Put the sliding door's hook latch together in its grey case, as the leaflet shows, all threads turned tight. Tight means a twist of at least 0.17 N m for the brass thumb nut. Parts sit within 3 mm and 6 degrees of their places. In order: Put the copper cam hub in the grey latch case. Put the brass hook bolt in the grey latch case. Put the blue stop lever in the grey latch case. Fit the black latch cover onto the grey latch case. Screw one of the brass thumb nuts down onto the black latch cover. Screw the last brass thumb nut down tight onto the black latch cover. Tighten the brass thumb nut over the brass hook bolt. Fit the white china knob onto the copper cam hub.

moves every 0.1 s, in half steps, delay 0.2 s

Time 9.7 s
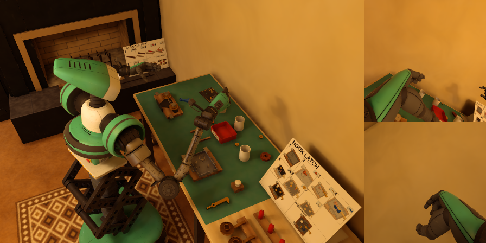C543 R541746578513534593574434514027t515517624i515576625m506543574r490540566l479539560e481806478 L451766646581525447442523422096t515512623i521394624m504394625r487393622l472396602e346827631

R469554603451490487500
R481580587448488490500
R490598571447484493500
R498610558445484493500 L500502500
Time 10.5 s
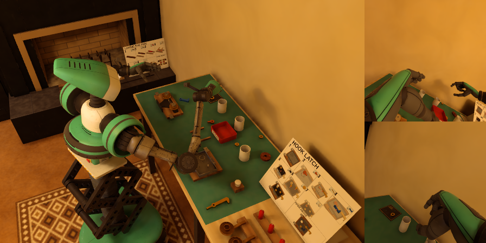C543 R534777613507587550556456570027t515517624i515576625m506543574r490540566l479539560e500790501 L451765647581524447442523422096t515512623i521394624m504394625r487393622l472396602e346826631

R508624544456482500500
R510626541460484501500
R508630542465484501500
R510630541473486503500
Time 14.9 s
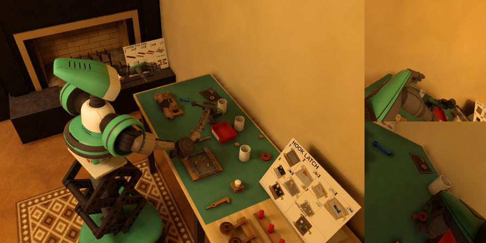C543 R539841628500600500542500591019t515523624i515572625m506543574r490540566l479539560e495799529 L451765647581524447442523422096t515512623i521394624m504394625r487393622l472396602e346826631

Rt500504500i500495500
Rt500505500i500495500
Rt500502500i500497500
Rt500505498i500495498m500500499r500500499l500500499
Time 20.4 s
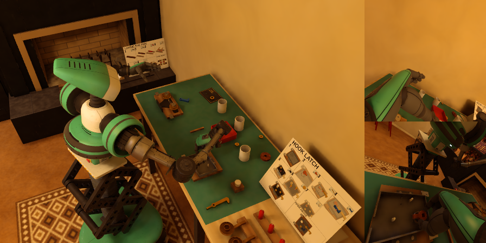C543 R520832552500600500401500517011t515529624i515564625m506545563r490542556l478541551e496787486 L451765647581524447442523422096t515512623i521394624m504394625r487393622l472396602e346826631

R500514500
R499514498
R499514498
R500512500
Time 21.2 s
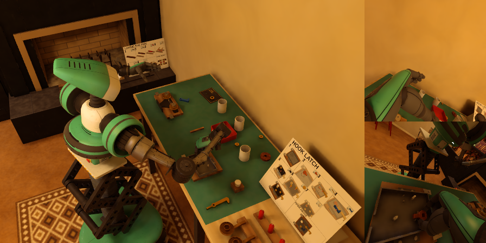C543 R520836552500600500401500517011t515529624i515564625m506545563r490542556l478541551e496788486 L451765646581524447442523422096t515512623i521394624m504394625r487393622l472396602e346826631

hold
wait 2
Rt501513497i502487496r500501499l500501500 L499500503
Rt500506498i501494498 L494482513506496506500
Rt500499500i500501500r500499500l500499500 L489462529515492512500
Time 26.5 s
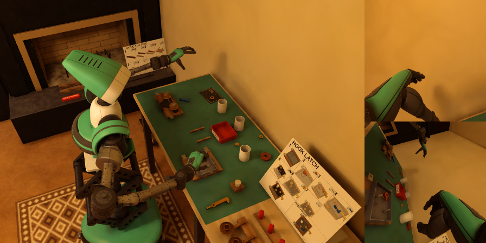C543 R521800507566564539503446584020t515522624i515571625m506543574r490540566l479540559e420768431 L508765679566564539445577467096t515512623i521394624m504394625r487393622l472396602e387796676

B514505412
B513505414
B513505417
B512504422
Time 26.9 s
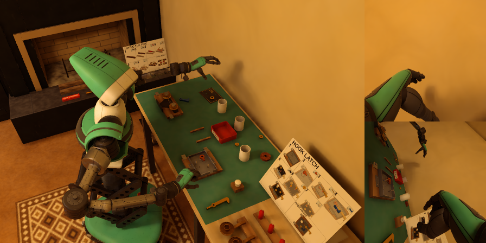C543 R509800477574564519526446580020t515522624i515571625m506543574r490540566l479540559e388769432 L544765645574564519438577484096t515512623i521394624m504394625r487393622l472396602e430796675

B511504427
B510503433
B509503439
B508503447
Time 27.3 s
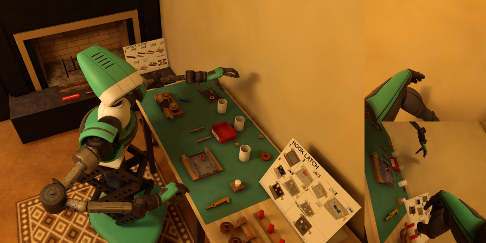C543 R494800457577564503542446573020t515522624i515571625m506543574r490540566l479540559e367769438 L563765614577564504436577497096t515512623i521394624m504394625r487393622l472396602e459796667

B507503455
L498502501 B506503464
B504502473
B502501482
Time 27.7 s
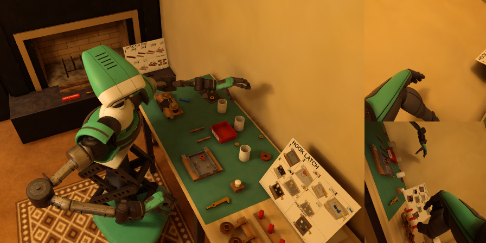C543 R483800446576564493551446567020t515522624i515571625m506543574r490540566l479540559e354769444 L572765593576564493436577505096t515512623i521394624m504394625r487393622l472396602e476796659

hold
hold
hold
hold
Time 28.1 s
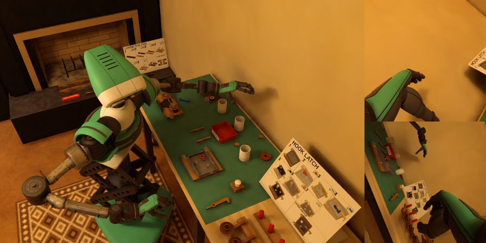C543 R480800444576564491554446565020t515522624i515571625m506543574r490540566l479540559e351769446 L574765588576564491436577507096t515512623i521394624m504394625r487393622l472396602e480797657

hold
hold
hold
hold
Li501500500r500507501l500501501
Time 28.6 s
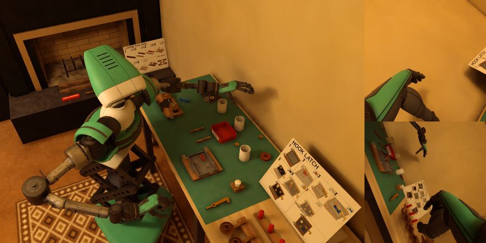C543 R480800444576564491554446565020t515522624i515571625m506543574r490540566l479540559e351768446 L574765588576564491436577507096t515512623i521394624m504394625r487393622l472396602e480797657

Li502500500m501500500r500533498l502518507
Lm502500500r502561474l505549500
Li502500500r502556453l507563474
Lr504532452l505544454
Lr502506471
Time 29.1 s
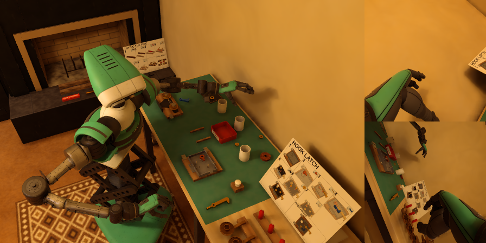C543 R480800444576564491554446565020t515522624i515571625m506543574r490540566l479540559e351768446 L574765588576564491436577507096t515512623i523395624m505394625r486429618l473417609e480797657

Lr500501490l500501479
Lr500500494l501500494
L495508491t500495501i500508501m500505500l501500496
L489518472504502499500t500490501i500514501m500511500
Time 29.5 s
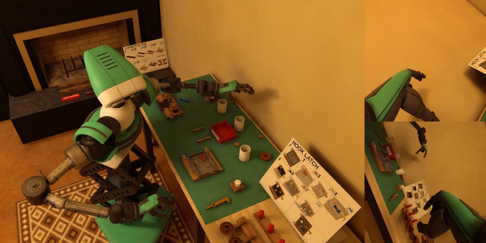C543 R480800444576564491554446565020t515522624i515571625m506543574r490540566l479540559e351768446 L574765588576564491436577507096t515512623i524395624m506394625r490459570l478461563e480797657

L480532446506506500500t500489501i500514501m500512500
L471548421510510499500t500487500i500511500m500512500
L465558402514514497500t500488500i500511500m500512500
L462562393518516498500t500487500i500511500m500512500
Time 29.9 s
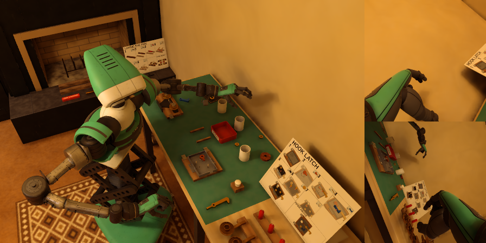C543 R480800444576564491554446565020t515522624i515571625m506543574r490540566l479540559e351768446 L571769581576564491436576511080t515502624i524409626m506405625r490460566l479461560e481800653

L462562393520516497500t500487500i500511500m500512500e526526447
L462562393523518499500t500488500i500511500m500512500
L462560394524520502500t500490500i500505500m501511500
L462558394524522509500t500498500i500505500m501505500
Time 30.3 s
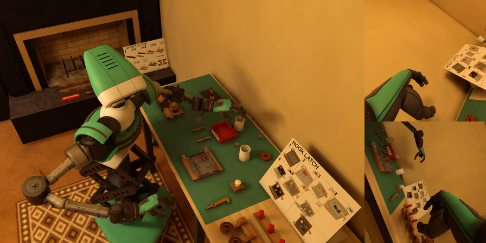C543 R480800444576564491554446565020t515522624i515571625m506543574r490540566l479540559e351769446 L564781559576564492440575528050t515486624i524422626m506420625r490460566l479461560e485807642

L463558396523524518500t500498500m500503500
L466556398523524526500
L469554401523524532500t501488498i499506498m500507498r500500498l500500499e541488421
L469552403523526537500t500497500i500500499m500501500r500499500l500500501
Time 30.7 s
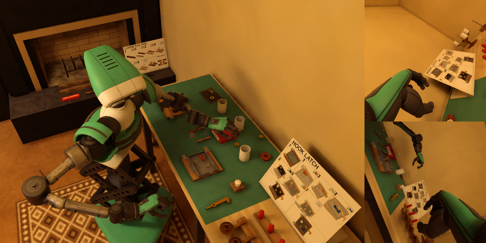C543 R480800444576564491554446565020t515522624i515571625m506543574r490540566l479540559e351769446 L556793538569572492440564548037t515481624i524429626m506428625r490460566l479461560e490811628

L472552404522526541500i500499500r500500501l500500501
L472552404518528542500t499504501r500500501l500500501
L472550404517526543500
L472552404515526544500
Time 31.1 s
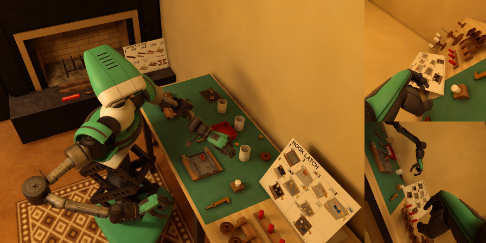C543 R480800444576564491554446565020t515522624i515571625m506543574r490540566l479540559e351768446 L550803521551586494437541566030t515476624i524430625m506430625r490460566l479461560e495809616

L472554404512526542500
L472560404507526540500
L473568406505522534500
L473578414503520527500
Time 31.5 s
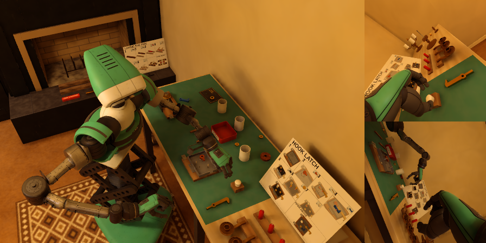C543 R480800444576564491554446565020t515522624i515571625m506543574r490540566l479540559e351768446 L542815499518598499444512582033t515477624i524429625m506429625r490460566l478461560e498804593

L478576429502516518500
L487568456499512511500
L494548477
L500526494
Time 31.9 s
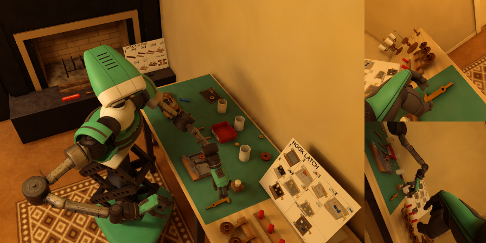C543 R480800444576564491554446565020t515522624i515571625m506543574r490540566l479540559e351768446 L536829482501600501454500589033t515478624i524429625m506429625r490460566l478461560e494803579

hold
hold
L501504502500500500500
hold
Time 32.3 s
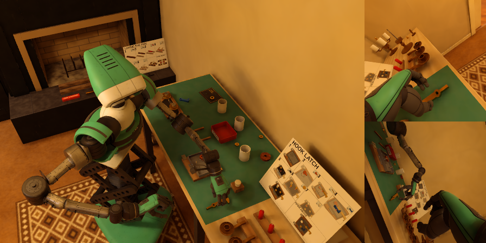C543 R480800444576564491554446565020t515522624i515571625m506543574r490540566l479540559e351768446 L536834481500600500456500590033t515478624i524429625m506429625r490460566l478461560e494804579

hold
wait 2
L502504499500498500500
L504508499500496500500
L504512499500494500500
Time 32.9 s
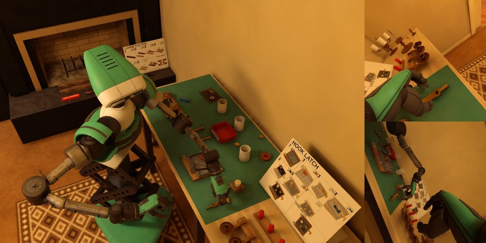C543 R480800444576564491554446565020t515522624i515571625m506543574r490540566l479540559e351768446 L536834481500600500456500590033t515478624i524429625m506429625r490460566l478461560e494804579

L502512499500494500500
L500514500
L500514500
L500514500
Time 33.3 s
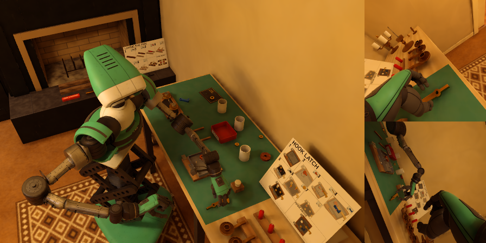C543 R480800444576564491554446565020t515522624i515571625m506543574r490540566l479540559e351768446 L537836481500600500452500588033t515478624i524429625m506429625r490460566l478461560e493805579

L500514500
L500514500
L500514500
L500514500
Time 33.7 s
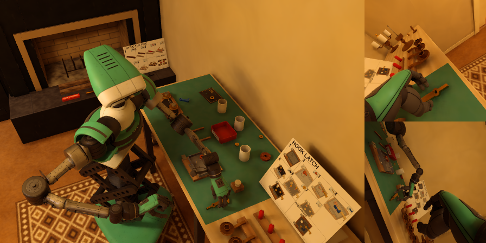C543 R480800444576564491554446565020t515522624i515571625m506543574r490540566l479540559e351768446 L537838481500600500452500588033t515478624i524429625m506429625r490460566l478461560e493805579

L500514500
L500514500
L500514500
L500514500
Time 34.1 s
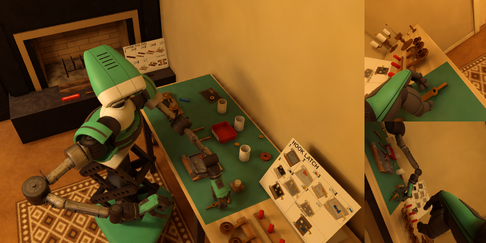C543 R480800444576564491554446565020t515522624i515571625m506543574r490540566l479540559e351768446 L537841481500600500452500588033t515478624i524429625m506429625r490460566l478461560e492806579

L500514500
L500502500
hold
hold
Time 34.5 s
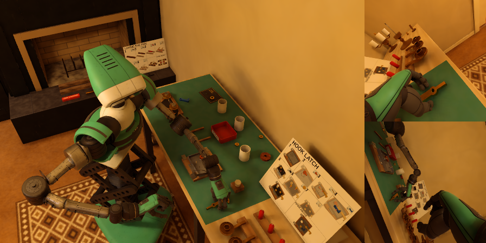C543 R480800444576564491553446565020t515522624i515571625m506543574r490540566l479540559e351768446 L537842481500600500452500588034t515478624i524429625m506429625r490460566l478461560e492806579

hold
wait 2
L499502498t500498500i500501500m500501500
L499500498t500494500i500505500m500505500
hold
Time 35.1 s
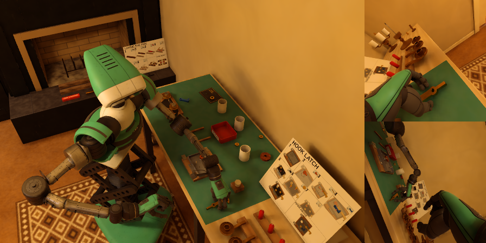C543 R480800444576564491554446565020t515522624i515571625m506543574r490540566l479540559e351768446 L537842481500600500452500588034t515478625i524429625m506429625r490460566l478461560e492806579

Lt500494500i500505500m500505500
Lt500495500i500505500m500505500
Lt500496500i500505500m500505500
Lt500496500i500505500m500505500
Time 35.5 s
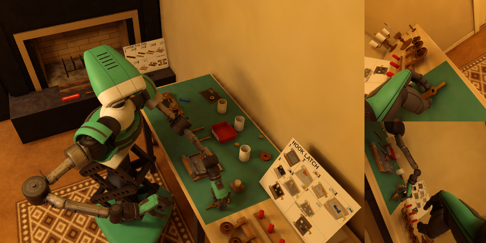C543 R480800444576564491554446565020t515522624i515571625m506543574r490540566l479540559e351768446 L537842481500600500452500588020t515471625i524435625m506435625r490460566l478461560e492806579

Lt500501500i500505500m500505500
Lt500501500i500505500m500505500
Lt500498499i500501499m500501499
Lt501487497i499503499m500503498r500500498l500500498
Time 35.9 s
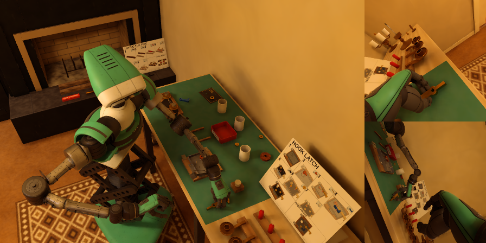C543 R480800444576564491554446565020t515522624i515571625m506543574r490540566l479540559e351768446 L537842480500600500452500588014t515470625i524441626m506441626r490460566l478461560e492806579

L500500500t502477492i499506497m500506496r500500497l501500497
L500484500t503474490i498510496m499510495r500500497
L500464500500502500500t502477491i498511496m499511495r500500497l501499497
L499440504497518499500i498512496r500500497
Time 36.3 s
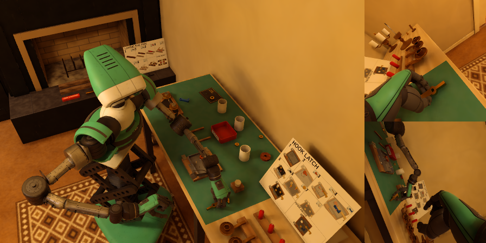C543 R480800444576564491554446565020t515522624i515571625m506543574r490540566l479540559e351768446 L537841481500600500452500588011t515466624i524440625m507440625r490460564l479461558e492806579

L498430513497538499500r500500497l501500498
L496434537497554499500r500500497l500500498
L492450558500562500500
L493470572499566498500r500499497l500500498
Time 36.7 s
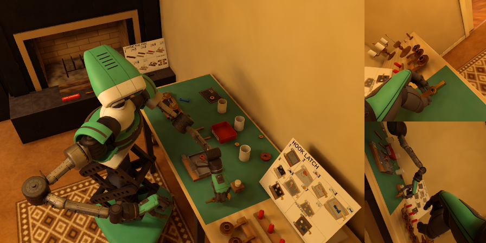C543 R480800444576564491553446565020t515522624i515571625m506543574r490540566l479540559e351768446 L536828483501600499473501596010t515466624i524440625m506440625r490460561l479460555e496802581

L491482573497570499500
L489494573498572501500r500499498l500499498
L490496571500572500500
L490498571499570498500
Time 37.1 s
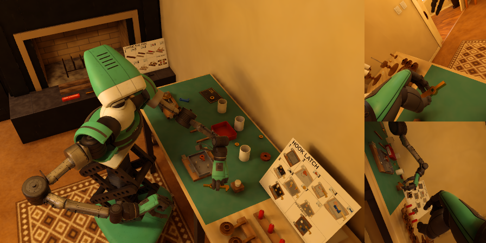C543 R480800444576564491553446565020t515522624i515571625m506543574r490540566l479540559e351768446 L534824496501600498513502599010t515466624i524441625m506440625r490459558l479460553e498802588

L490500571499570498500t503478492r499499499l500499499
L489504575499570498500
L490504577499570498500
L489506580499566498500m499512494r500499499
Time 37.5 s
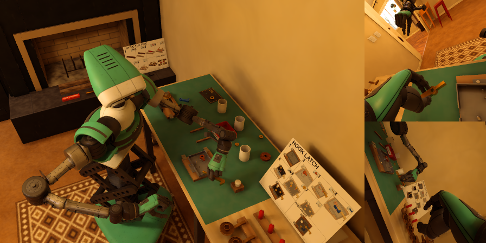C543 R480800444576564491553446565020t515522624i515571625m506543574r490540566l479540559e351768446 L532823512502600496563502578010t515466624i524441625m506440625r490458557l478459551e501800594

L489508580499560498500e517476537
L489516567500546500500e518474542
L494518551502532499500e516474535
L496516527e508486518
